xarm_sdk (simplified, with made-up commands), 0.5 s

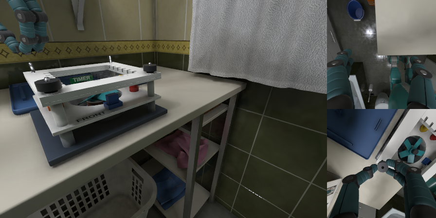R 546 -51 885, 4 -6 -100, -76 -65 1, 17, tips 0 -17 146, 12 18 147, -12 17 147. L 382 269 904, 0 0 -100, 0 -100 0, 126, tips 0 75 145, 12 -74 147, -12 -74 147. Base. Head -40 26. Camera 160 -59 895, 69 -58 -44, -64 -77 0
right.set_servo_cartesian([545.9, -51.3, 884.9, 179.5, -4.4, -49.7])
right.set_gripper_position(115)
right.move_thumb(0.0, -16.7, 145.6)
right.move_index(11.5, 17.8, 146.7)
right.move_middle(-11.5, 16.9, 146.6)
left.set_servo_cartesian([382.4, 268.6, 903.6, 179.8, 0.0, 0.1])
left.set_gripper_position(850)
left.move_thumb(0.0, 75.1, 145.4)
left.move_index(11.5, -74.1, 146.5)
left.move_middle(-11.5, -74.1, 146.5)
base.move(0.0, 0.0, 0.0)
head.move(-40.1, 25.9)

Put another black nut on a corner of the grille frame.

right.set_servo_cartesian([546.7, -50.9, 872.2, 179.0, -4.4, -49.7])
right.set_gripper_position(10)
right.move_thumb(0.0, -7.4, 142.4)
right.move_index(11.5, 10.6, 144.5)
right.move_middle(-11.5, 9.7, 144.4)
